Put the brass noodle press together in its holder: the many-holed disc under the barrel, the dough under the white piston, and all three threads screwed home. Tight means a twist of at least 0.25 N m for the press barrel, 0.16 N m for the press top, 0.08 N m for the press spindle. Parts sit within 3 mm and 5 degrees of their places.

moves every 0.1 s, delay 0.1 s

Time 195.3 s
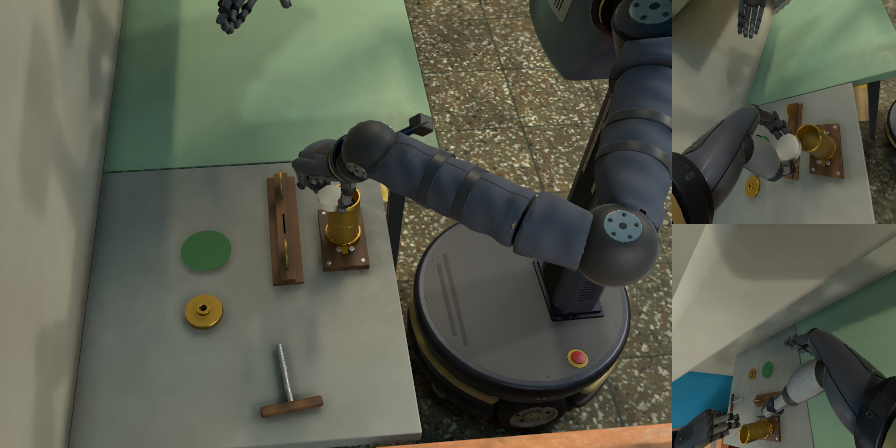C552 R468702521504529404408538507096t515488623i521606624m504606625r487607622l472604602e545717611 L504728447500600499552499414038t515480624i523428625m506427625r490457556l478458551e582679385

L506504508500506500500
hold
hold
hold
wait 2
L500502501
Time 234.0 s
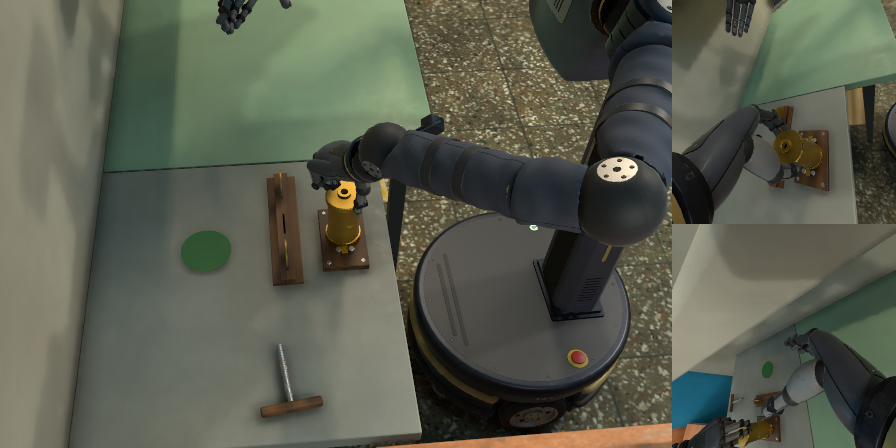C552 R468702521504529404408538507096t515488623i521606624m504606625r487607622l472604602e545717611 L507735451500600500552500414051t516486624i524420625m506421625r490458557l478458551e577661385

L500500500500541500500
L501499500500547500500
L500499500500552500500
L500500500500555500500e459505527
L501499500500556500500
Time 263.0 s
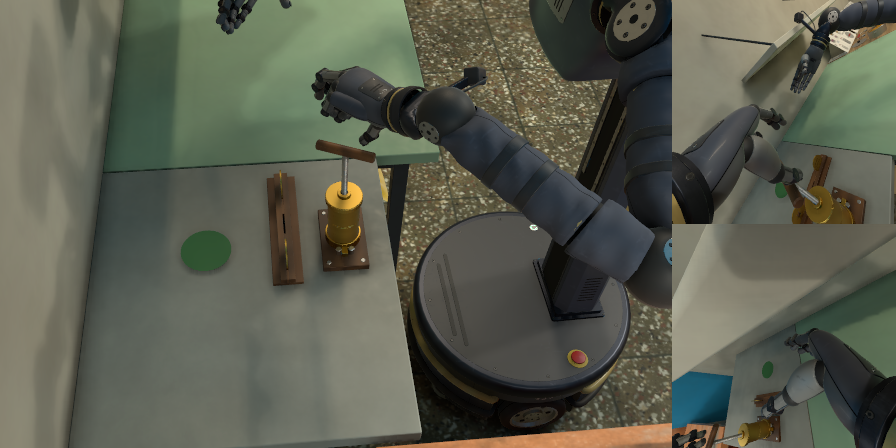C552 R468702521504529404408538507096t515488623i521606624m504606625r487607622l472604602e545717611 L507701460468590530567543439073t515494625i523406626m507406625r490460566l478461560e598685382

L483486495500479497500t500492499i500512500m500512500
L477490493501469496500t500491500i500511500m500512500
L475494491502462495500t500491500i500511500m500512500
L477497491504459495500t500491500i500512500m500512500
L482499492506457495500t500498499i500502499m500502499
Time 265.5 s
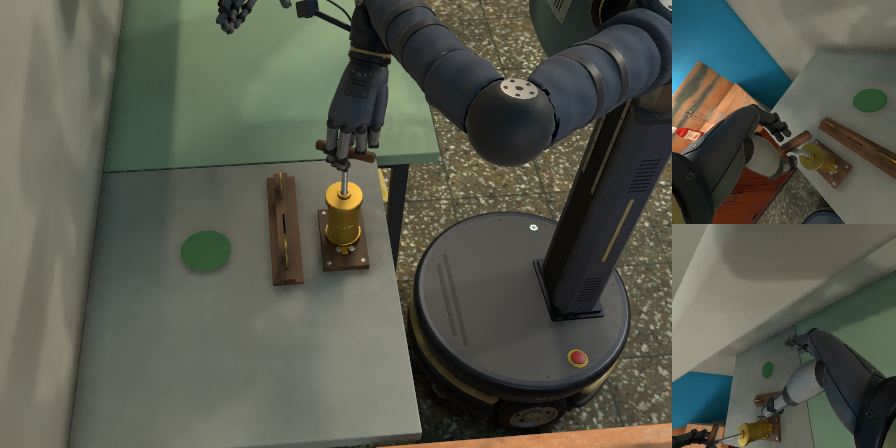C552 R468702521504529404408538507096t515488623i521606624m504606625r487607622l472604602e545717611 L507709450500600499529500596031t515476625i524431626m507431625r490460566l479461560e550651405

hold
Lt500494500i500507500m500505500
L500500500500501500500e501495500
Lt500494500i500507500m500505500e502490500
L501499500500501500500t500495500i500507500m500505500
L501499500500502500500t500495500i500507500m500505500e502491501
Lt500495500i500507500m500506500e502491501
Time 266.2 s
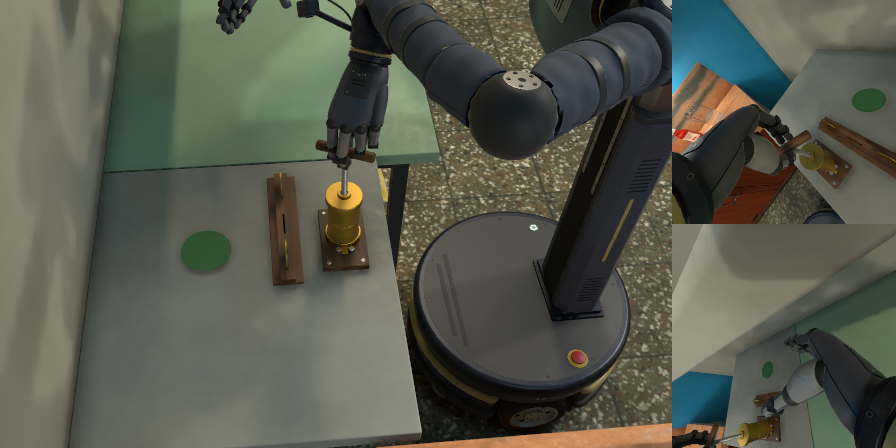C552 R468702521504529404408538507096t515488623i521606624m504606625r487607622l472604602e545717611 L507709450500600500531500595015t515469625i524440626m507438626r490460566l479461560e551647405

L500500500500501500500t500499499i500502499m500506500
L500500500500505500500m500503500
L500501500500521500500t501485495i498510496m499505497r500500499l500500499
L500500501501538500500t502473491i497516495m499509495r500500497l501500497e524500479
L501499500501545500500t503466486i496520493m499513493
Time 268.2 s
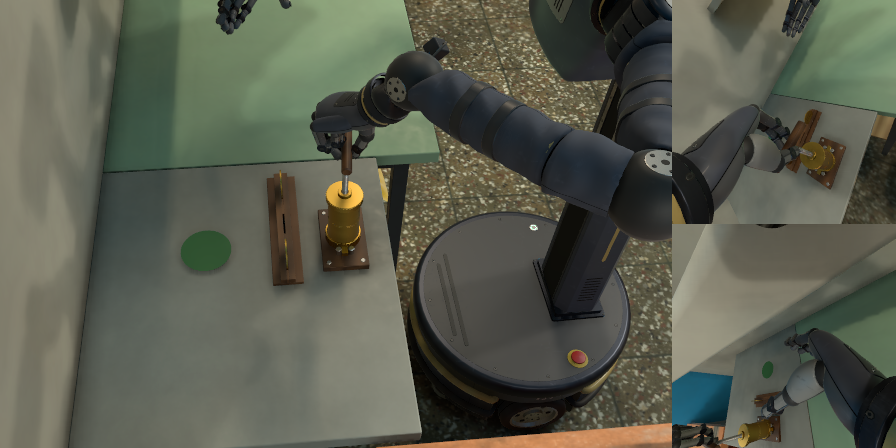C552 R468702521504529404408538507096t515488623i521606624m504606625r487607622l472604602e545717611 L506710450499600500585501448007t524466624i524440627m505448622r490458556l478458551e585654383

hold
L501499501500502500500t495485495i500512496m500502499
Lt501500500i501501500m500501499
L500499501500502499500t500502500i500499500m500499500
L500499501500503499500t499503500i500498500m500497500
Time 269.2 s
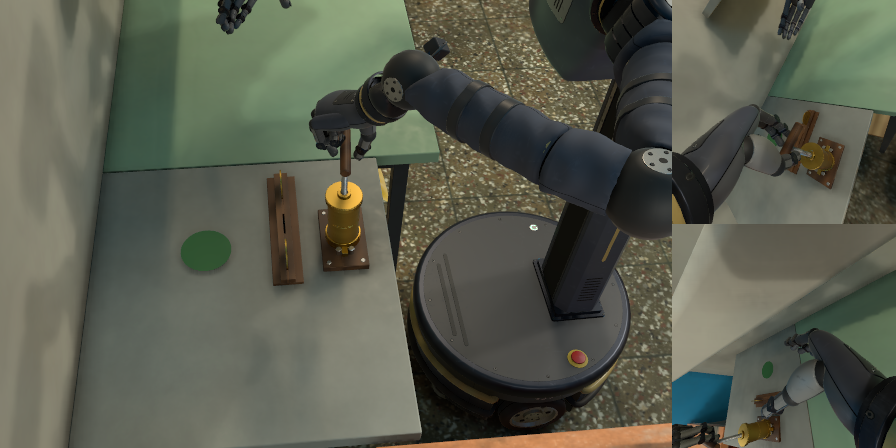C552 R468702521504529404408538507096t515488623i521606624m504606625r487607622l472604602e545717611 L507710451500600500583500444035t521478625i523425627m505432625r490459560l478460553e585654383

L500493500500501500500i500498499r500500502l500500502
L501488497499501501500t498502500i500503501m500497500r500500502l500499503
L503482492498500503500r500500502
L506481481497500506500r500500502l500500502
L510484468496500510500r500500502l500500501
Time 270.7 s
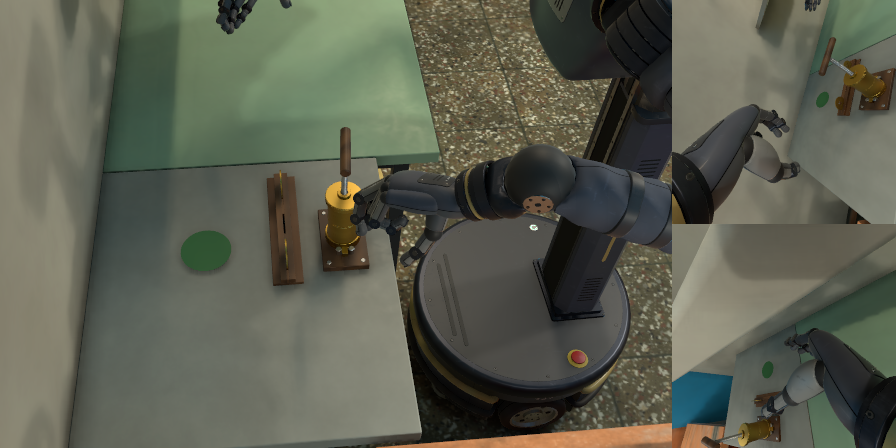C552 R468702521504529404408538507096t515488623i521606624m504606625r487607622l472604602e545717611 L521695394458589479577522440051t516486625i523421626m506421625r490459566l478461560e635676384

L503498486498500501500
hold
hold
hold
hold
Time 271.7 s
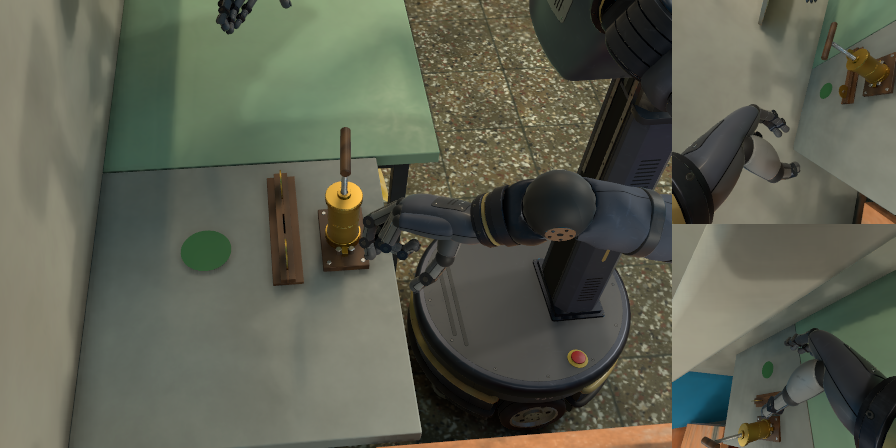C552 R468702521504529404408538507096t515488623i521606624m504606625r487607622l472604602e545717611 L522695388457587477577522440051t516486625i523421626m506421625r490459566l478461560e636676384

done
